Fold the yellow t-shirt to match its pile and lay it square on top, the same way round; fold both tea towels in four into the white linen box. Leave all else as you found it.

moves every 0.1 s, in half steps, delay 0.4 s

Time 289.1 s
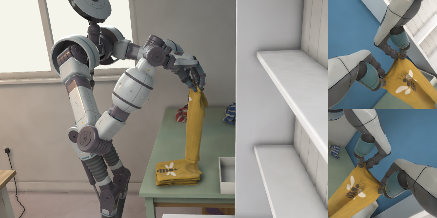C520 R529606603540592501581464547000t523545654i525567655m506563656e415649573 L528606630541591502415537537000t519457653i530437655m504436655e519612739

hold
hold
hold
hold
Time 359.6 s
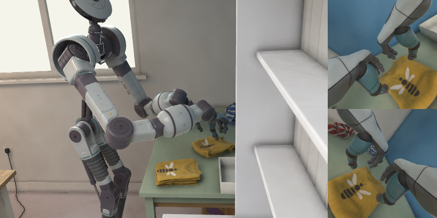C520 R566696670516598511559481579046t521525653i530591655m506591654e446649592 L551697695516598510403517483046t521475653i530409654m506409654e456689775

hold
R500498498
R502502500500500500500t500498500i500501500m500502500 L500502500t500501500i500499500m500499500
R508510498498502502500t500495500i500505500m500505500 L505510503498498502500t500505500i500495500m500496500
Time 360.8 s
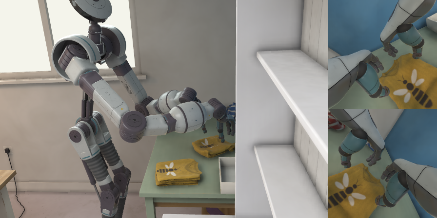C520 R575704673506600504565493576067t521514653i530601655m506602654e456648601 L558704700507600504403507477067t521486653i530398655m506398654e455689775

R502520502 L502520502498500502500
R502510502498500502500 L500512500
hold
R500500500
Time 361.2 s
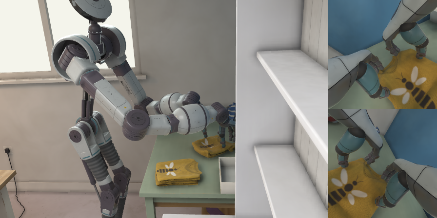C520 R576712673501600501566499575068t521513653i530602655m506602654e458648605 L559712701501600501403501476068t521486653i530398655m506398654e455689775

hold
hold
hold
R500502500
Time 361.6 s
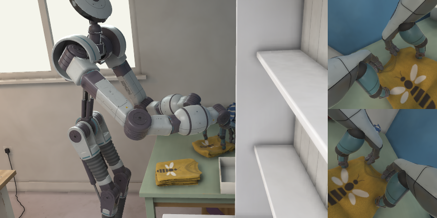C520 R576714673500600500566500575068t521513653i530602655m506602654e459648606 L559714701500600501403501476068t521486653i530398655m506398654e454689775

R500504500 L500504502
R500506500 L500506500
R500506500 L500508500
R500506502t501500500 L500506500
R500506500 L500506500
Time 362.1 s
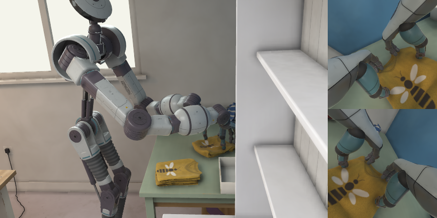C520 R576714673500600500566500575068t521513653i530602655m506602654e459649606 L559714701500600501403501476068t521486653i530398655m506398654e454689775

R500506500 L500506500
R500506500 L500506500
R500508502 L502508500
L502506500
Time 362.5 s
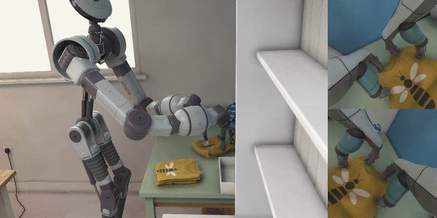C520 R576716673500600500566500575068t521513653i530602655m506602654e459649606 L559716701500600501403500476068t521486653i530398655m506398654e454689775

R500504500 L500506500
R500504498t500501500 L500506500
L500506500
R500502500t500501501
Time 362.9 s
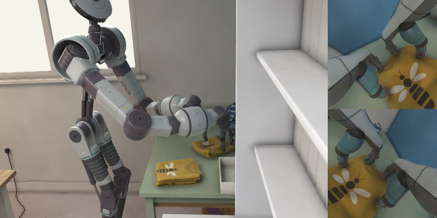C520 R576717673500600500566500575068t522513653i530602655m506602654e459649607 L559717701500600501403500476068t521486653i530398655m506398654e454690775

Lt501501500
hold
L500502500
hold
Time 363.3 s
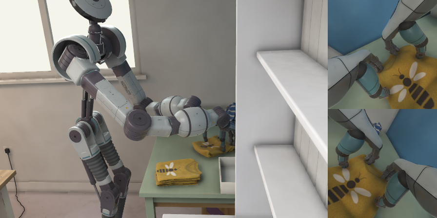C520 R576717673500600500566500575067t522514653i530602655m506602654e459650607 L559718701500600501403500476068t521486653i530398655m506398654e453690775

R500502500t500502499i500496500m500497500 Lt500496500i500504500m500503500
R500504500t500503499i500495500m500495500 L500502500t500495500i500505500m500505500
Rt500504499i500495500 L500504500t500495500i500505500
R500504500t500505500i500495500m500495500 L500506500t500496500i500505500m500505500
R500504500i500495500m500495500 Lt500496500i500505500m500505500
R500506500t500504500i500495500m500495500 Lt500496500i500505500m500505500
Rt500504500i500495500m500495500 Lt500495500i500505500m500505500
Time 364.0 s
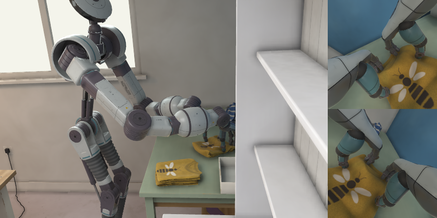C520 R576718673500600500566500575062t522516653i530598655m506598654e459650607 L559718701500600501403500476062t521484653i530401655m506401654e453690775

R502506500t500505500i500495500m500495500 L502506500t500495500i500505500m500505500
Ri500495500m500495500 Lt500495500i500505500m500505500
R502506500t500505500i500495500m500495500 L502506502t500495500i500505500m500505500
Rt500505500i500494500m500495500 Lt501494500i500505500m500505500
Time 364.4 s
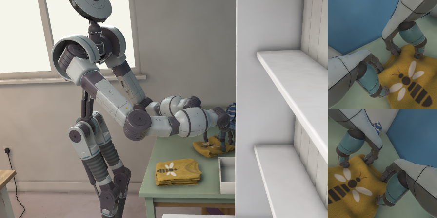C520 R576718673500600500566500575053t522519653i530592655m506593654e459650607 L559718701500600500403500476055t521482653i530407655m506407654e453690775

R502506500t500506500i500494500m500495500 Li500505500m500505500
Rt500506500i500494500m500495500 Lt500493500i500505500m500505500
Rt500506500i500494500m500495500 Li500506500m500505500
Rt500507500i500493500m500495500 Lt500493500i500506500m500505500
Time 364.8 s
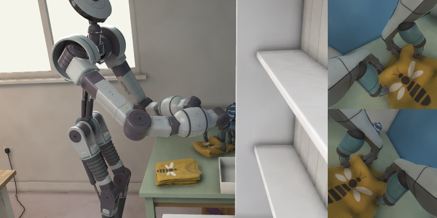C520 R576718673500600500566501575045t521521653i530587655m506586654e459650608 L559719701500600500403500476047t521480653i530413655m506413654e453690775

Rt500507499i500493499m500495500 Lt500492500i500506500m500505500
Rt500508499i500492499m500495500 Lt501497500i500506500m500505500
Rt500507500i500493500m500495500 Li500507500m500506500
Rm500495500 L502506502i500507499m500506499
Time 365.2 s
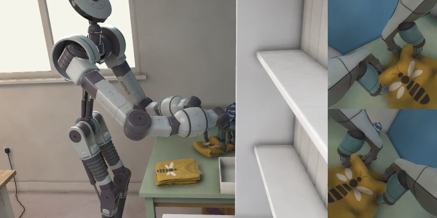C520 R576718673499600500566501575036t521524654i530581655m506580654e459650608 L559718701500600500403500476038t521477654i530419655m506419655e453690775

Rt500502500i500493500m500495500 Li500508499m500506499
Ri500492499m500495500 Li500507499m500505500
Ri500491499m500494500 L500506500t500498499i500506499m500505500
R502506498i499491499m500494500 Li500506499m500505500
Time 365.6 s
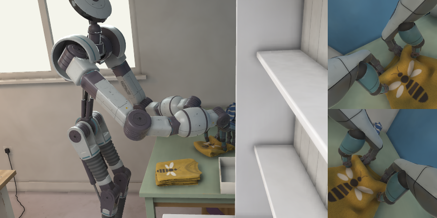C520 R576718673500600500566500575024t521529654i530573655m506574655e459650608 L559718701500600500403500476030t521476654i530425655m506425655e453690775

Rm500494500 Li500506500m500505500
Rm500494499 Li500506500m500505500
Rt501511499i500493498m500497499 Li500507499m500506500
Rt502523495i499487495m500494496 Lt500494500i500504499m500501499
